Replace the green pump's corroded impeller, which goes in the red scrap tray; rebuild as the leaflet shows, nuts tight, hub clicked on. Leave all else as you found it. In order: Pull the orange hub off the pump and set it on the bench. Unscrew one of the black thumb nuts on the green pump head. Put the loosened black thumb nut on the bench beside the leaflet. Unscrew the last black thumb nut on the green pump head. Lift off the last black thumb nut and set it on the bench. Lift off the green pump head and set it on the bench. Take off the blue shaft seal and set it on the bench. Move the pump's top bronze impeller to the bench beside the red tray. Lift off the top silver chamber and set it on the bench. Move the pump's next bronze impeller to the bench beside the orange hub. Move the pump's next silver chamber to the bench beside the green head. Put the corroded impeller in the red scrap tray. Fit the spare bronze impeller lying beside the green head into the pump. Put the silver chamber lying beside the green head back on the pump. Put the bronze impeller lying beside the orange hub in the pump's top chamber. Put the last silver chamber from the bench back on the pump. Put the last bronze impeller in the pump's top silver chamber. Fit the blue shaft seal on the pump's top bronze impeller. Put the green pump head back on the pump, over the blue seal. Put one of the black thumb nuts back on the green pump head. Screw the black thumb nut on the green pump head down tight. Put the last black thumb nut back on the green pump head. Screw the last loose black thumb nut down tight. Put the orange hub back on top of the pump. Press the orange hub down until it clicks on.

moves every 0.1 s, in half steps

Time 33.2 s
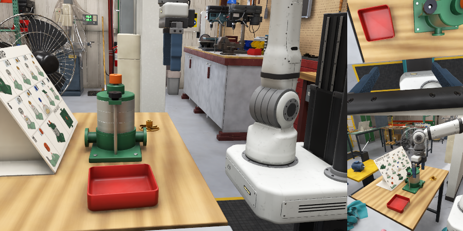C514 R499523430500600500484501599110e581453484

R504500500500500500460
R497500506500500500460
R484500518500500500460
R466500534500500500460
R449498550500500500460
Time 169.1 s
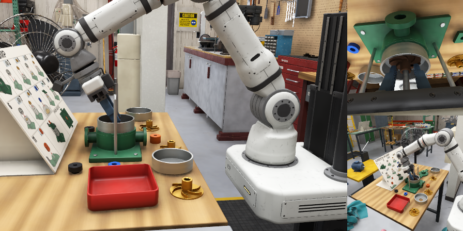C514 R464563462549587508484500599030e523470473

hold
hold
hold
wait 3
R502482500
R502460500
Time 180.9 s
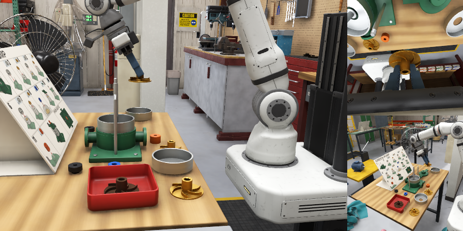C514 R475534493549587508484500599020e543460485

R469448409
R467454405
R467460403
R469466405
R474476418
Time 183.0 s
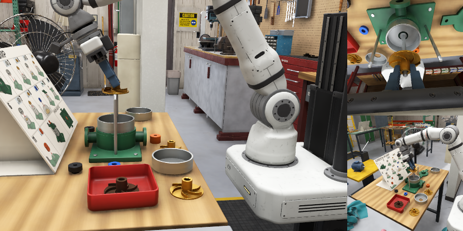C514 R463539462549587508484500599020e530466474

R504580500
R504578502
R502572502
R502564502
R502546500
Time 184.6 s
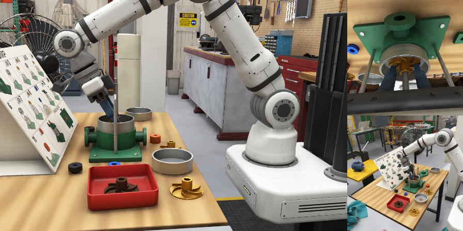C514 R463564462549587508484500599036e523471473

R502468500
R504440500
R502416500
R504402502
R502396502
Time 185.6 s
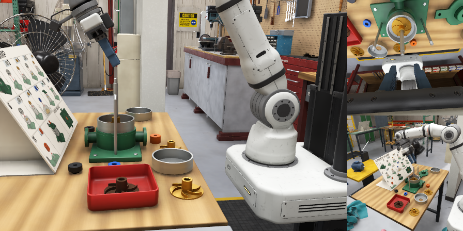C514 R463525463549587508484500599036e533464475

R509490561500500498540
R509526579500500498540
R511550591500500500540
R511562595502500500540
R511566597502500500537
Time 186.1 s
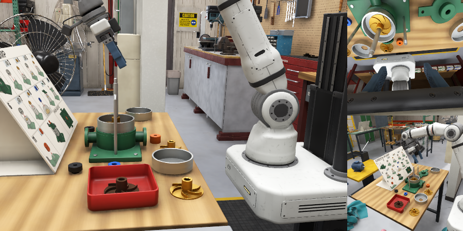C514 R465529483549587507484500599082e534463482

R511568597
R511566597
R511566597
R511566597
R511568597
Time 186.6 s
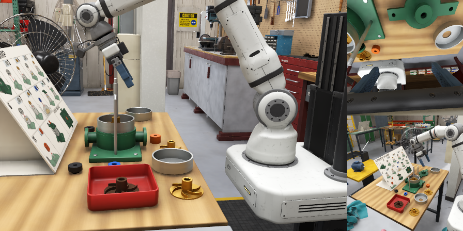C514 R467544505550587507485500599110e532465490

R511566597
R511566597
R511566597
R511564595
R509564594
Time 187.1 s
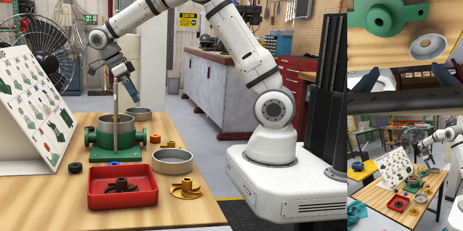C514 R469561529550587507485500599110e526470501

R509556581
R507544564
R506526538
R504512518
hold
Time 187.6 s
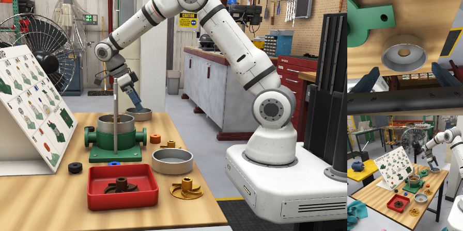C514 R470572545549587508485500599110e522475509

hold
R502516500
R502532500
R502540500
R504532500
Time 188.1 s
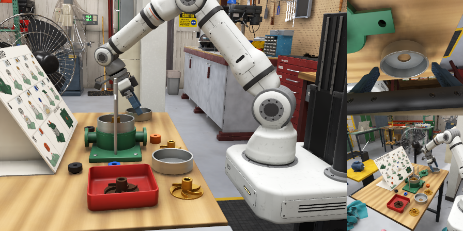C514 R470576545549587508485500599110e520477509

R504520500
hold
hold
R502500500500500500460
R502500500500500500460
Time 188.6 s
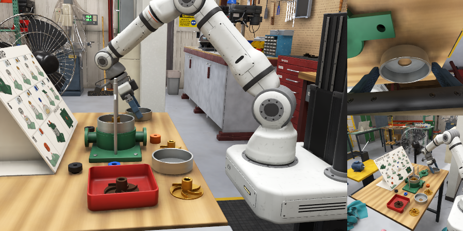C514 R470579545549587508485500599110e519478510

R502502500500500500460
hold
R502502502500500502460
R502502502500500502490
R502502502500500500490
R502502502500500500490
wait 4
R502482500
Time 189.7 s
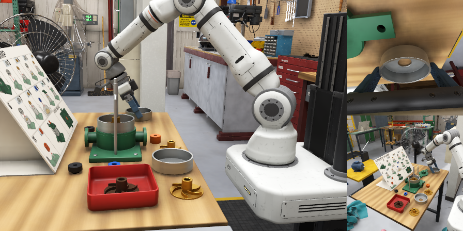C514 R470579545549587508484500599100e519478510

R502460500
R503428494
R502406486
R501398470
R499402454
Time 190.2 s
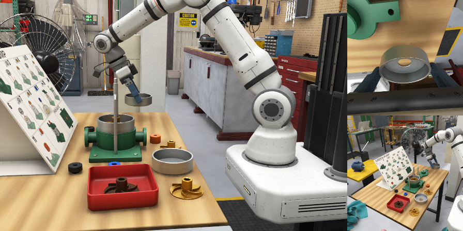C514 R469565543549587508484500599100e525472506

R499414436
R497424422
R495436408
R494444400
R494450398
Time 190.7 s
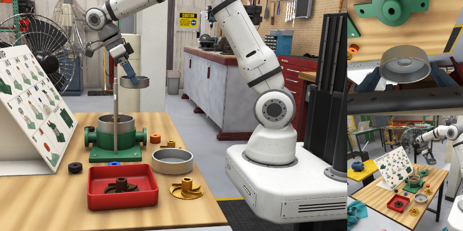C514 R468544522549587508484500599100e532466495

R494452398
R494452396
R494452396
R494452396
R494452398
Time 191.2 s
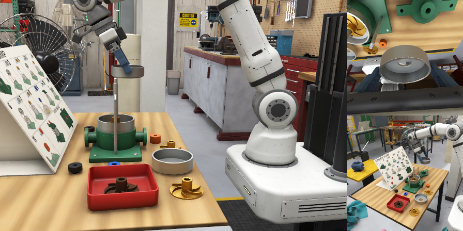C514 R466533499549587508484500599100e535463486

R494452396
R494452396
R494454398
R495462404
R497484422
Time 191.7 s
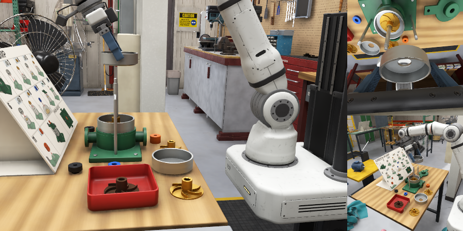C514 R464521471549587508484500599100e534464478

R497508440
R500530466
R500538484
R504528496
hold
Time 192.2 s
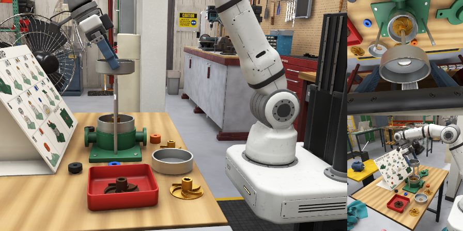C514 R464527462550587508484500599100e532465475

hold
hold
hold
R502508502
R502518502
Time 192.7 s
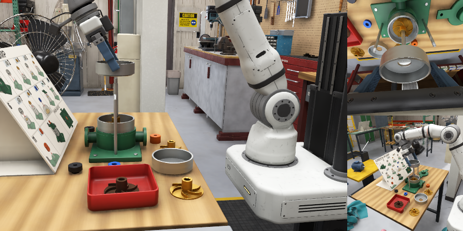C514 R464528462549587508484500599100e532465475

R504528502
R504532500
R504548500
R502564500
R502578502
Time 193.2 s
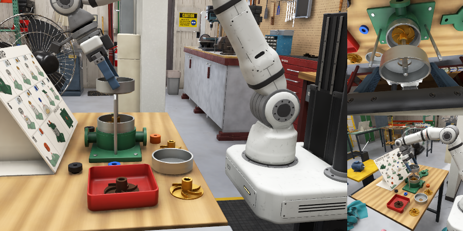C514 R464540462549587508484500599100e530466474

R504580502
R504576500
R502566500
R502548500
R502530502
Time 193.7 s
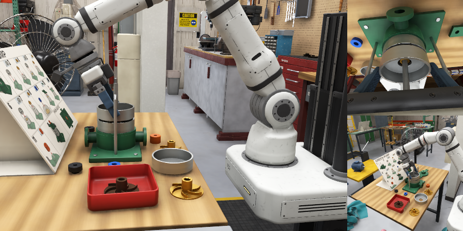C514 R464557462550587508484500599100e525469474

R504512502
hold
hold
R504504500500500500510
R504504500500500500508
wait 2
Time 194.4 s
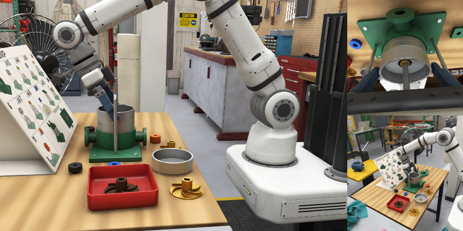C514 R464558462550587508484500599108e525469473

R504496502
R502476502
R502452502
R502424500
R502404500
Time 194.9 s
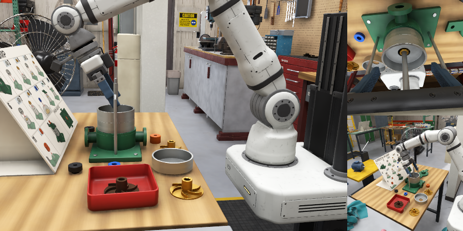C514 R464547462549587508484500599108e527468474

R502394500
R504400502
R508424501500496500500
R514454500500490500460
R526486501500480500460
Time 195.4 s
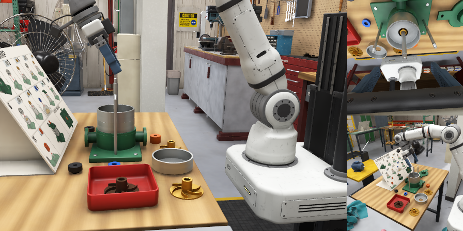C514 R465528462549587510480500598101e533465474

R540510501500470500460
R549522502500464500460
R550526500500460500460
R550526500500458500460
R550526500500458500466
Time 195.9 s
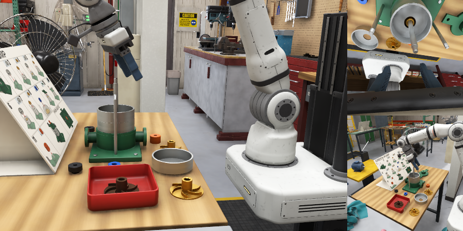C514 R475533462544587523453500588061e543460473

R551526502500458500500
R551526502500460500500
R550526500500460500500
R550526500500458500500
R548526500500458500500
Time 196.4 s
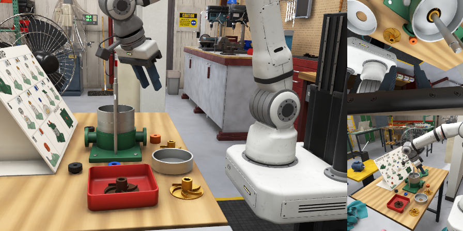C514 R488540463531587539422500563036e555456473

R548526500500460500500
R548532498500460500500
R548544496500460500500
R542568497500464500500
R536592498500470500500
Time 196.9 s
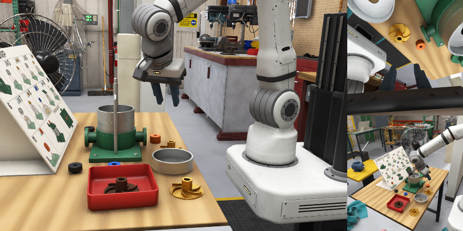C514 R499552462517587547406500534036e565454475

R524604499500480500500
R514600498500490500500
R506580499
R504554500498500500500
R504526500
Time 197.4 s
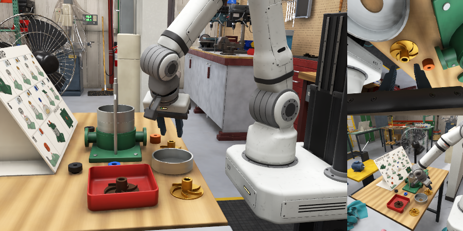C514 R501572462514587548404500527036e557456470

hold
R502502500
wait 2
R504514500
R504528500
R502534500
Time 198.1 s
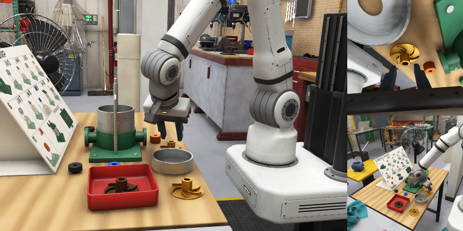C514 R501575462514587548404500528036e555457469

R502528502
R504518502
hold
hold
R502500500500500500464
hold
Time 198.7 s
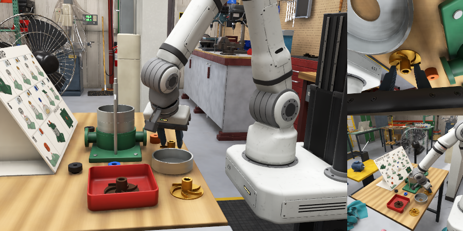C514 R501579462514587548404500528036e552458467

hold
hold
hold
hold
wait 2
R502480500
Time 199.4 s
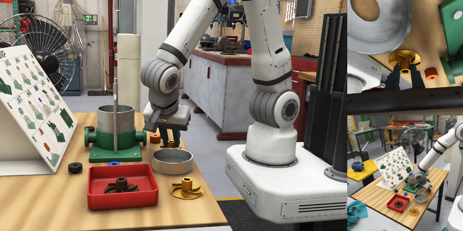C514 R501579462514587548404500528021e552458467

R502454500
R502422500
R502402502500502500500
R496390500500506500500
R492386501502510500500
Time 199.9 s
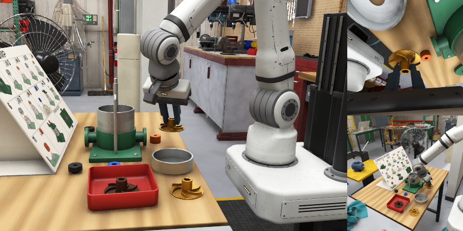C514 R501560462515587547404500529021e564454474

R484388500502516500500
R476390501502524500500
R468404502500532500500
R462418502500536500500
R458440503500540500500
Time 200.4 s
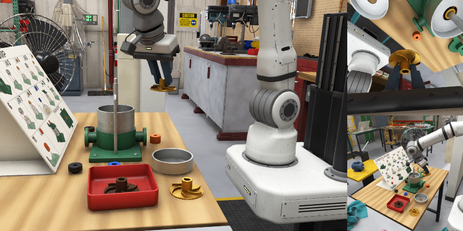C514 R495536462523587544411500546021e566454476

R456458501502540500500
R456474501502542500500
R456482501500542502500
R456484501500542502500
R456484499500540500500
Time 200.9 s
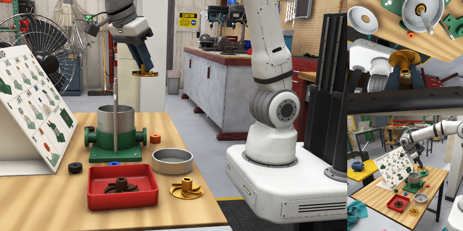C514 R482526463538587532436500577021e552457474

R456484499500540500500
R456484501500542500500
R456484501500542500500
R456486499500540500500
R460492499500536500500
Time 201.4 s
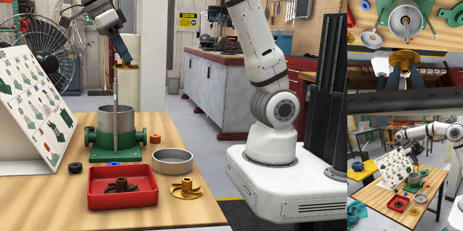C514 R470522462547587516467500594021e539462474

R466500498500532500500
R478518501500522500500
R488534499500512500500
R500528500
R502512500500502502500
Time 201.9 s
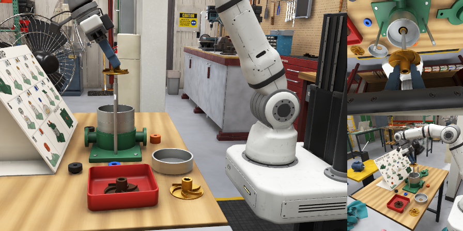C514 R464527462550586508484500599021e532465475

hold
hold
hold
R504510502
R504520502
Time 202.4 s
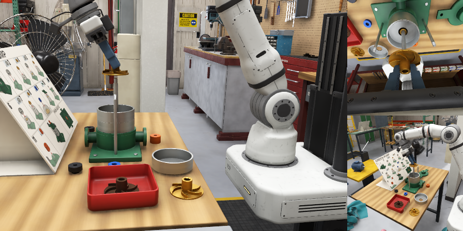C514 R464527462549587508484500599021e532465475

R504528502
R502532500
R504546500
R502562500
R504574502
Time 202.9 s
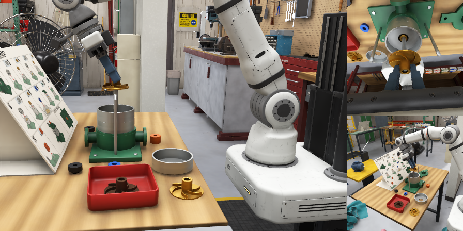C514 R464536462549587508484500599021e531466474

R504578502
R504574502
R502566500
R502548500
R504532500
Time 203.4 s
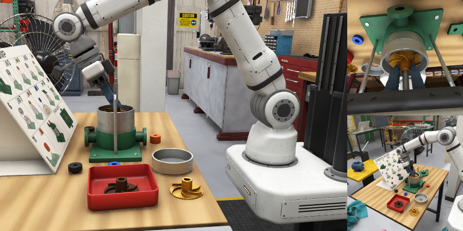C514 R464555462549587508484500599021e526468474

R504514502
hold
hold
R502504502502500500515
hold
